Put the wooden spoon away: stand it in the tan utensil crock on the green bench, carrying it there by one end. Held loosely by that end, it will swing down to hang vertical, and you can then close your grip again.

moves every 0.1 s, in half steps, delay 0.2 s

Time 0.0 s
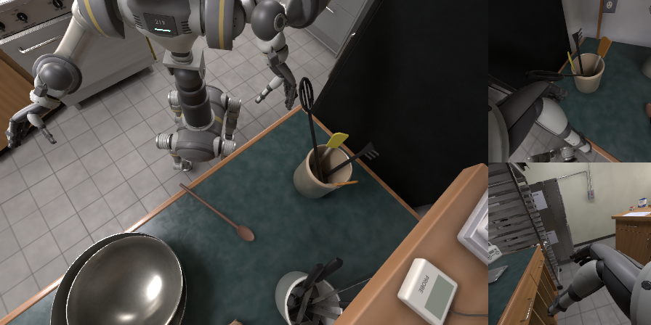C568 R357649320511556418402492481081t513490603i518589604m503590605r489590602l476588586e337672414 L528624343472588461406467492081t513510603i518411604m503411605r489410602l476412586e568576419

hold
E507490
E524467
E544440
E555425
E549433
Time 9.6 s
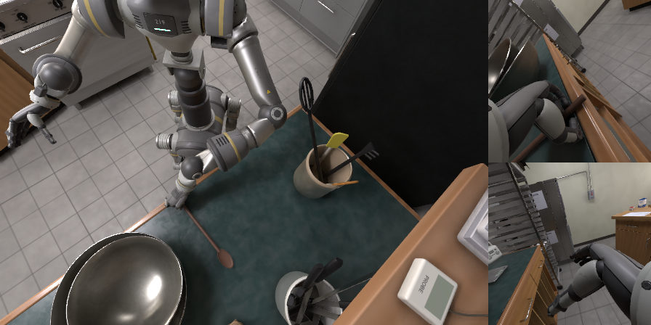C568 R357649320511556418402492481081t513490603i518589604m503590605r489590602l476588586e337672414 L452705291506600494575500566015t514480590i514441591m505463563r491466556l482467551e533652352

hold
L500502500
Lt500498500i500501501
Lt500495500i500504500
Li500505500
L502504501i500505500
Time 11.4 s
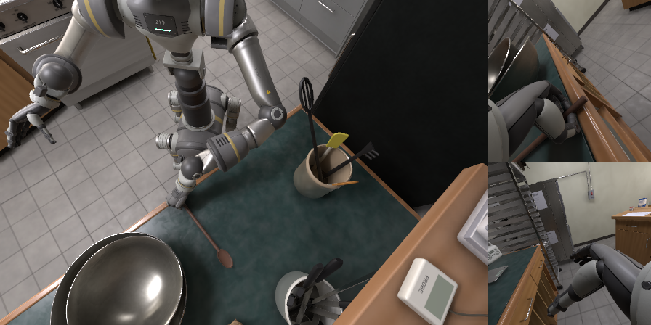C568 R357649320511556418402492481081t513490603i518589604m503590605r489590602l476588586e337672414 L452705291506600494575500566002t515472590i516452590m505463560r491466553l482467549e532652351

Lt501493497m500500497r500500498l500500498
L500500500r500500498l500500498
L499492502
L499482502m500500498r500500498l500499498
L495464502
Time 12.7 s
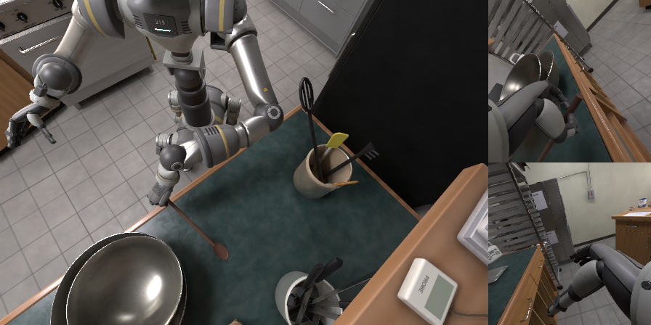C568 R357649320511556418402492481081t513490603i518589604m503590605r489590602l476588586e337672414 L444680288506600495567500574002t515472590i515452591m506462553r492466548l482465544e526643344

L482404470507480513500
L495410477512484520500t500495498i501506497r500499499
L503418481516488525500t500498499i501503499r500499500
L512428486518492530500m500500501l501501501e506490501
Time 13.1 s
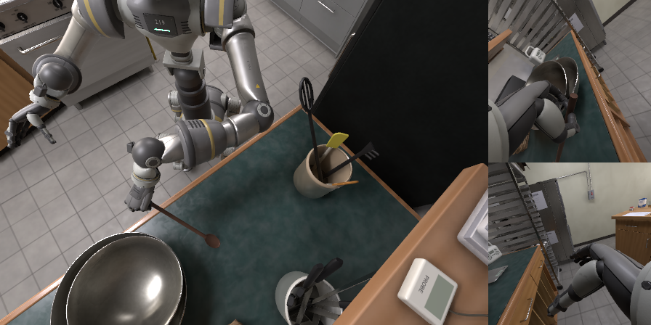C568 R357649320511556418402492481081t513490603i518589604m503590605r489590602l476588586e337672414 L437660281502600499554500584002t515472590i515452591m506462553r492465547l481464543e517633338

L517436489517494532500r500500501
L521446491517496532500t500497499m500500502
L522448489517496532500
L523448488518496533500
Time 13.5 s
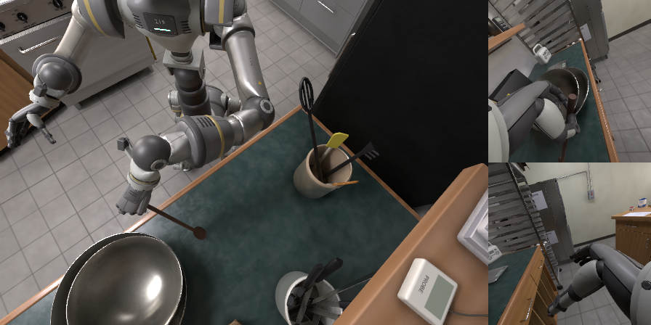C568 R357649320511556418402492481081t513490603i518589604m503590605r489590602l476588586e337671414 L439644278481598511548500588003t515473590i516452592m506462553r492464548l482465543e518629338

L526444487518496533500t500496499i500504498r500500501
L527436488517496532500
L527430485515496531500
L527428485514496528500
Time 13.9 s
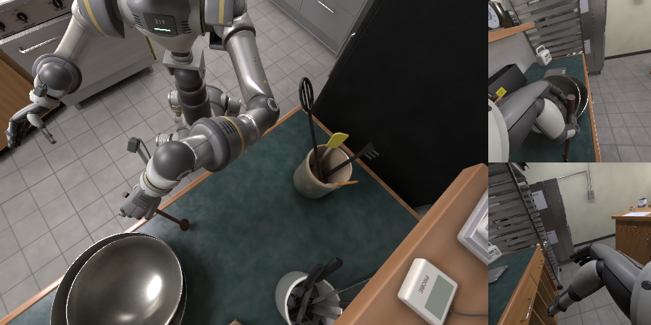C568 R357649320511556418402492481081t513490603i518589604m503590605r489590602l476588586e337672414 L443632276458588522545500589003t514473590i516452591m506462555r492464548l482465544e521629339

L524430486513496526500
L519438490511496522500
L514448492508498518500
L510464494505498512500
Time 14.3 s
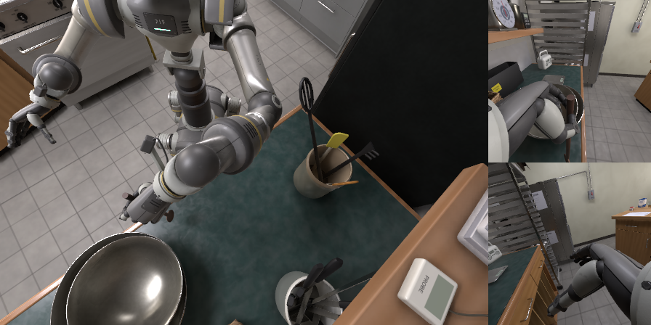C568 R357649320511556418402492481081t513490603i518589604m503590605r489590602l476588586e337672414 L448616273439574529542500591003t514473590i515452591m506462555r492464549l482465544e522625338

L506478497502498508500
L504490497
L501496498502500501500
hold
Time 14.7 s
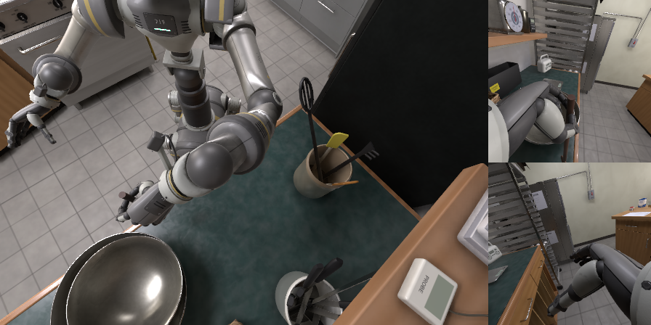C568 R357649320511556418402492481081t513490603i518589604m503590605r489590602l476588586e337672414 L450608272432567530541500591003t514473590i515452591m506462555r492464549l482465544e521622338

hold
L504492497t501496499i501505498
L509480491500498500500t501495498r500500499
L515462485500496500500m500500499
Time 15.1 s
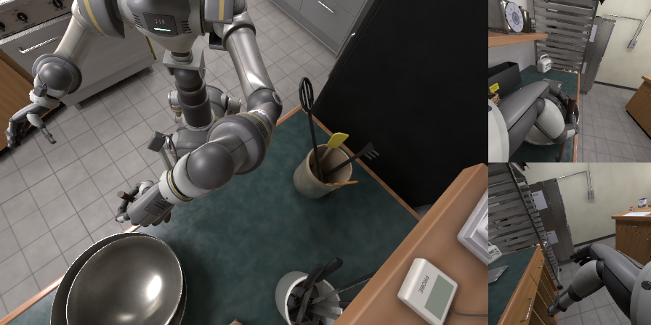C568 R357649320511556418402492481081t513490603i518589604m503590605r489590602l476588586e337672414 L450607272431566531541500591003t514473590i515452591m506462555r492464549l482465544e521622338

L524448481498494499500
L538432480498492499500i501505497
L550422480500492500500
L562418484500490500500
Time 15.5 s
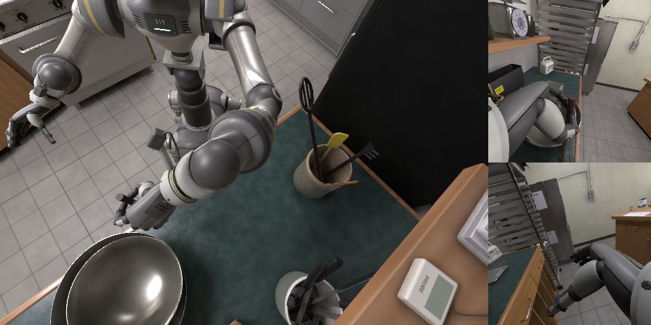C568 R357649320511556418402492481081t513490603i518589604m503590605r489590602l476588586e337672414 L453600269431566529539500592003t514473590i516452592m506462554r492464548l482465544e520616337

L569422490498490499500
L579428498498488499500
L583432503500488500500
L587438507500488500500
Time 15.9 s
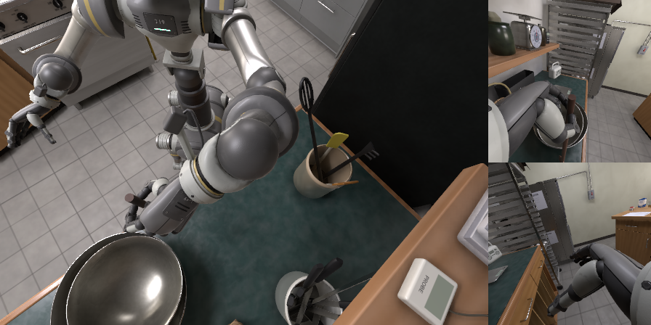C568 R357649320511556418402492481081t513490603i518589604m503590605r489590602l476588586e337672414 L466583266429566524532500595003t514473590i516452592m506462554r492464548l482465544e520602338

L589444513500490500500
L592452519498488499500
L595456523498488499500
L596460526500488500500
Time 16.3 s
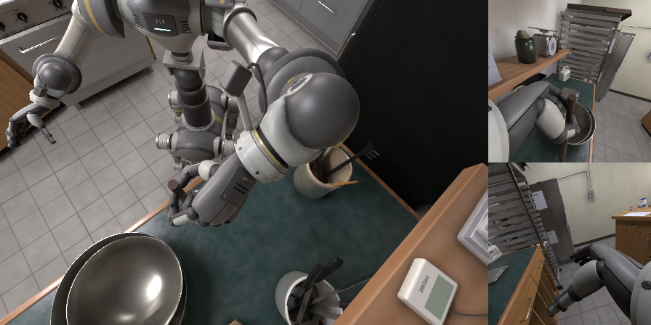C568 R357649320511556418402492481081t513490603i518589604m503590605r489590602l476588586e337672414 L484570267427566518524500597003t514473590i516452592m506462554r492464548l482465544e524592342

L595464527500488500500
L597470531500488500500
L600476535500486500500
L599480536500486500500
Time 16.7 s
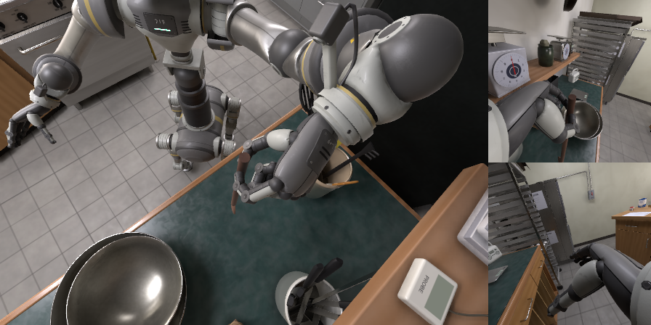C568 R357649320511556418402492481081t513490603i518589604m503590605r489590602l476588586e337672414 L504561272426567511515501599003t514473590i516452592m506462554r492464548l482465544e532586348

L597484540500486500500
L596488542500486500500
L598494543498484499500
L597502544498484499500
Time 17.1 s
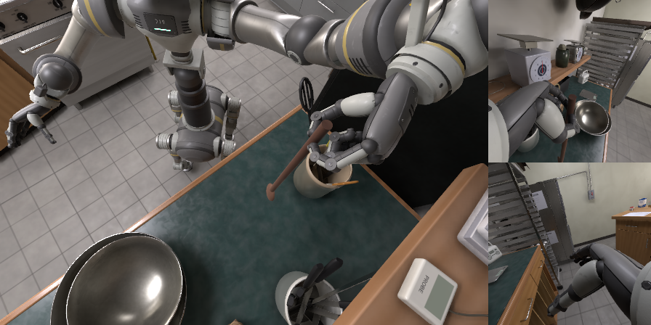C568 R357649320511556418402492481081t513490603i518589604m503590605r489590602l476588586e337672414 L525557280425566503505501600003t514473590i516452592m506462554r492464548l482465544e541583355

L596508546500484500500
L592514549500482500500
L589522549500480500500
Re500502500 L586536552500478500500e558556544
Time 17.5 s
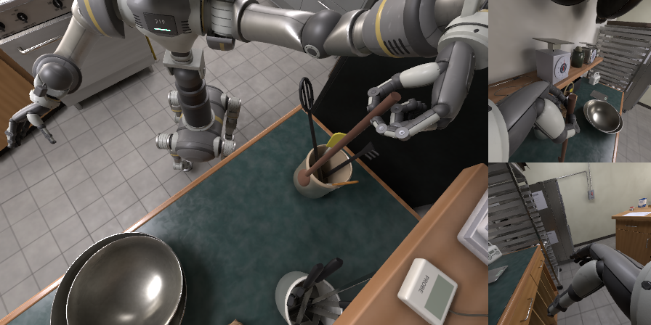C568 R357649320511556418402492481081t513490603i518589604m503590605r489590602l476588586e337672414 L546557289426566494493502600003t514473590i516452592m506462554r492464548l482465544e551586363

L578546550500476500500
L562556546500474500500
L546560541500476500500
L525560532500480500500
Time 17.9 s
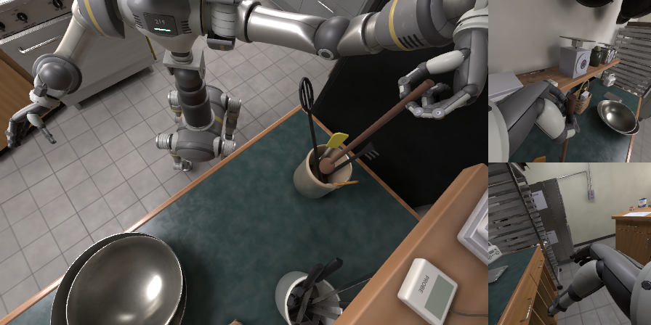C568 R357649320511556418402492481081t513490603i518589604m503590605r489590602l476588586e337672414 L564564300428566481477502597003t514473590i516452592m506462554r492464548l482465544e563597373

L512552520500484500500
L501538510502488501500
L499524506
L498512503500498500500t502495498m500500499l500500499
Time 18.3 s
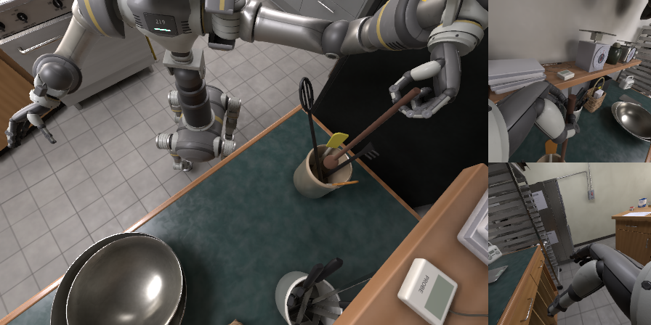C568 R357649320511556418402492481081t513490603i518589604m503590605r489590602l476588586e337672414 L570576306432567470462502592003t514473590i516452592m506462554r492464548l482465544e574609389

hold
hold
hold
L502506501
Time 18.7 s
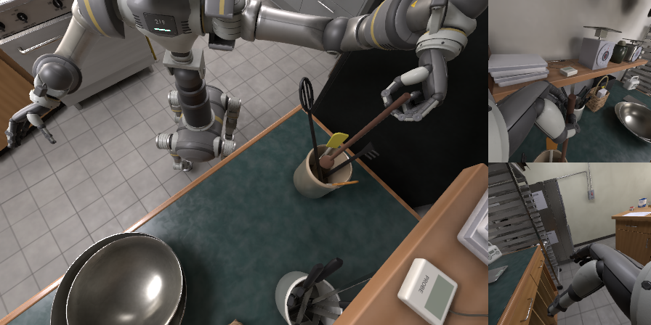C568 R357649320511556418402492481081t513490603i518589604m503590605r489590602l476588586e337672414 L570579307432566468459502591003t515473590i516452591m506462553r492464548l482465543e575610393

L504514500
L508526502501500498500
L506536501499500497500
L502542501
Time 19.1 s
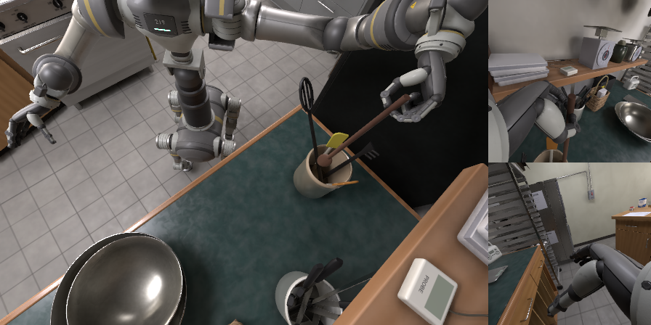C568 R357649320511556418402492481081t513490603i518589604m503590605r489590602l476588586e337672414 L571581307432566468459502591003t515473590i516452591m506462553r492464548l482465543e576610394

L497544501
L495550502501500498500
L495558502
L497566501499500497500
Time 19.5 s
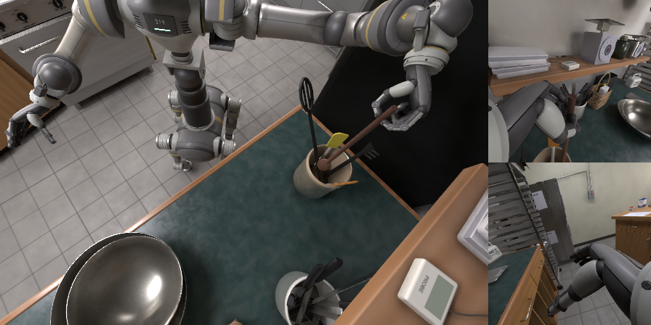C568 R357649320511556418402492481081t513490603i518589604m503590605r489590602l476588586e337672414 L571589307433567468459503591003t515473590i516452591m506462553r492464548l482465543e577611403

L500572500
L500574500
L500574500
L500574500
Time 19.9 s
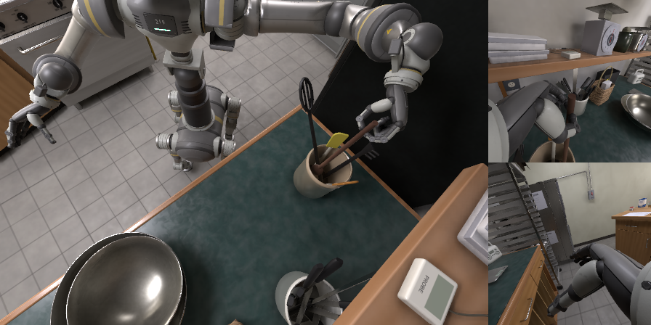C568 R357649320511556418402492481081t513490603i518589604m503590605r489590602l476588586e337672414 L570603308434568468459504591003t516473590i516452591m506462553r492464548l482465543e579610413

L500572500
L498562499
L497550498501498498500t500496499
L489536496502500497500
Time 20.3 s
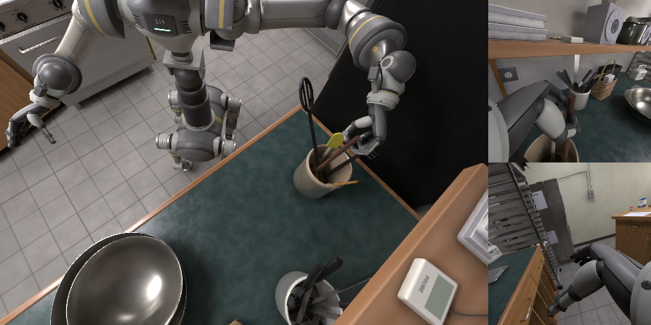C568 R357649320511556418402492481081t513490603i518589604m503590605r489590602l476588586e337672414 L570619307434568468459504591003t516473590i516452591m506462553r492464548l482465543e578608419

L481524494504500493500e501508494
L475512488506500490500
L468504484504500489500
L467502486505500487500
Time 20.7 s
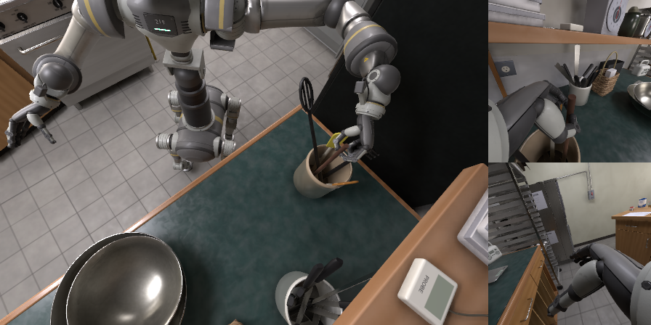C568 R357649320511556418402492481081t513490603i518589604m503590605r489590602l476588586e337672414 L568627307436570469459503591003t515473591i516452591m506462553r492464548l482465543e579609419

L467502486505500487500
L473502487506500490500
L478502490504500493500
L483502493503500495500
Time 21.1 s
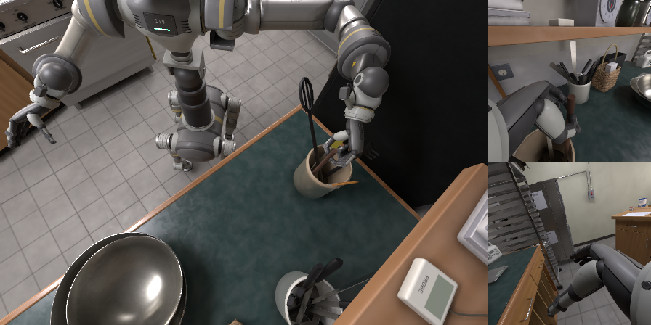C568 R357649320511556418402492481081t513490603i518589604m503590605r489590602l476588586e337672414 L562628304443577472459504591003t515473591i516453591m506462553r492464548l482465543e579609415

L489502496500500496500
hold
hold
hold
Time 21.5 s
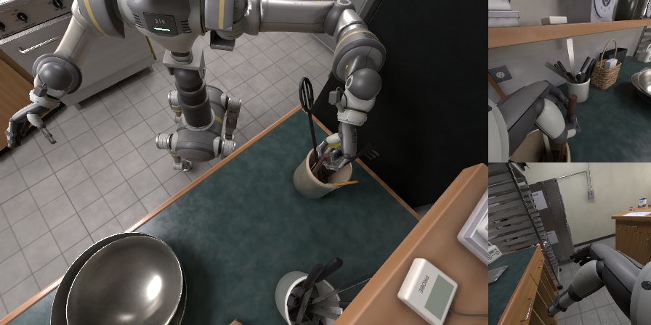C568 R357649320511556418402492481081t513490603i518589604m503590605r489590602l476588586e337672414 L558629302447580473459504591003t515473591i516453591m506462553r492464548l482465543e579610413

Lt500497499i500503499
Lt501500500i500501500
Lt500501500i500499500
hold
Lt500501500i500499500
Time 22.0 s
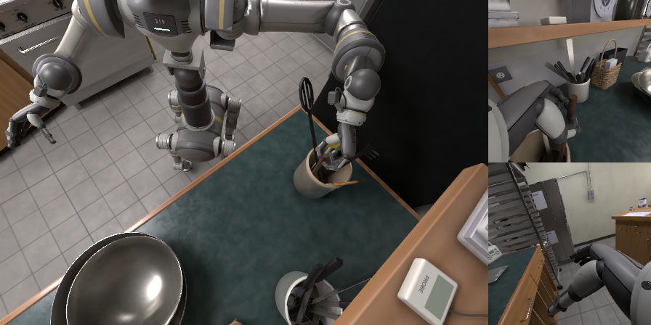C568 R357649320511556418402492481081t513490603i518589604m503590605r489590602l476588586e337672415 L558629302447580473459504591004t515474591i515452592m506462553r492464548l482465543e579610413

Lt500501500i500499500
Lt500503500i500497500
hold
Lt500501500i500496500m500501504r500502502l500501502
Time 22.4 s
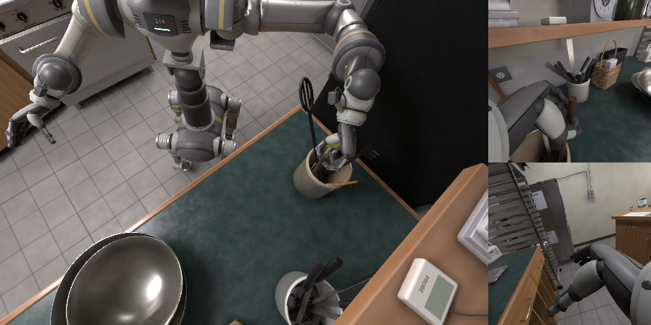C568 R357649320511556418402492481081t513490603i518589604m503590605r489590602l476588586e337672415 L558629302447580473459504591006t515475591i515451592m506462553r492464548l482465543e579610413

Lt499498500i499498500m500500505r500502503l500501504
L502496501t499501500i499496500m500500505r500501506
L503490502t499505500i499493500m500500505
L507480504t499509500i499490499m500501504l501501502
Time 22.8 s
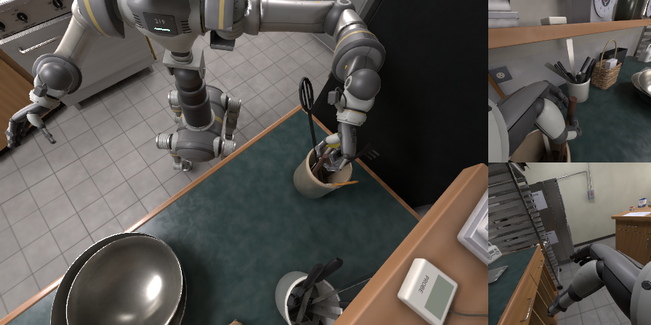C568 R357649320511556418402492481081t513490603i518589604m503590605r489590602l476588586e337672415 L558629302447580473459504591009t515476591i515447592m506463557r492466550l482467545e579610413

L510470508501500498500t499510500i499489500m500501503r500500502l501501502
L511456513502500497500t499511501i499489501l500501502
L511440517504500493500t499511504i499489505
L509430521506500490500t499509506i499490507l500500501
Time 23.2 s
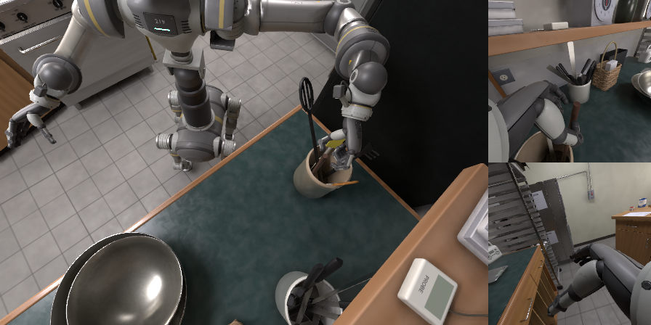C568 R357649320511556418402492481081t513490603i518589604m503590605r489590602l476588586e337672415 L560624303447581473459504591024t514486591i514435592m506464562r492466555l482467548e579610413

L503424524508500486500
L499422527509500484500t500503503
L493424528511500481500t500502502l500500501
L491428529510500478500
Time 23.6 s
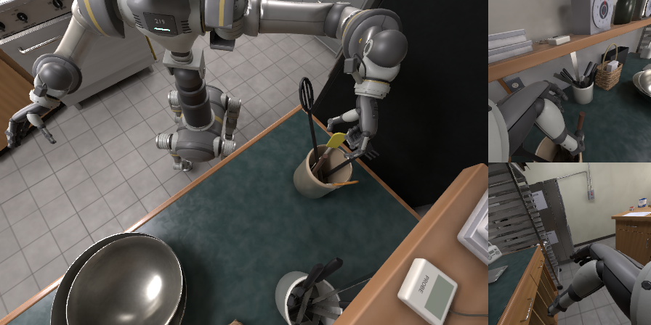C568 R357649320511556418402492481081t513490603i518589604m503590605r489590602l476588586e337672415 L561609308454586477460503591040t512496597i512423599m506464562r492466555l482468549e578610410

L487436527509500480500
L486450524509500484500
L490466517507500488500
L495480509505500491500
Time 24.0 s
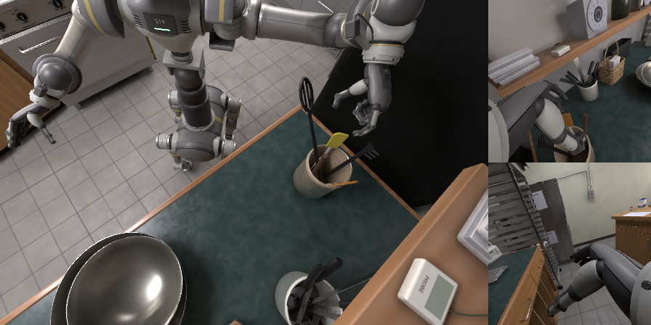C568 R357649320511556418402492481081t513490603i518589604m503590605r489590602l476588586e337672414 L559595314467593483460503592042t513498599i512423599m506464562r492466555l482468550e577611399

L498492503
hold
hold
L500500500
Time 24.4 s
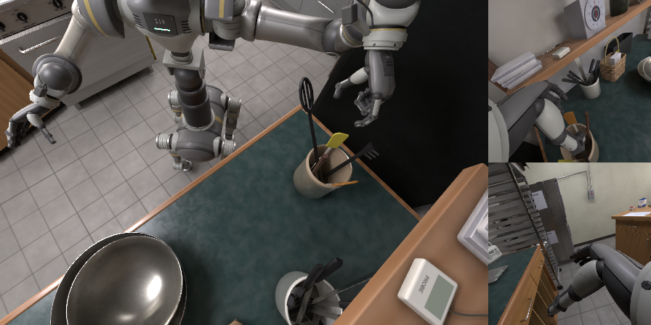C568 R357649320511556418402492481081t513490603i518589604m503590605r489590602l476588586e337672414 L559591316472595486460502592042t513498599i512423599m506464562r492466555l482468550e575611393

hold
hold
hold
hold
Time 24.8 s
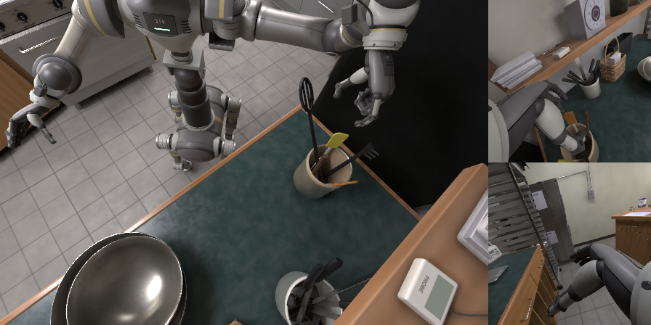C568 R357649320511556418402492481081t513490603i518589604m503590605r489590602l476588586e337672414 L559591316472595486460502592042t513498599i512423599m506464562r492466555l482468550e575611393

hold
hold
hold
hold
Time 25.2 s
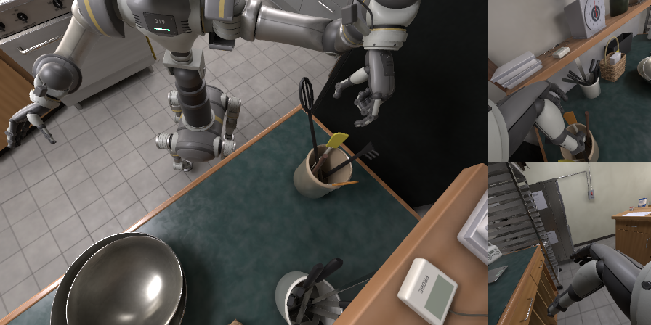C568 R357649320511556418402492481081t513490603i518589604m503590605r489590602l476588586e337672414 L559591316472595486460502592042t513498599i512423599m506464562r492466555l482468550e575611393

done
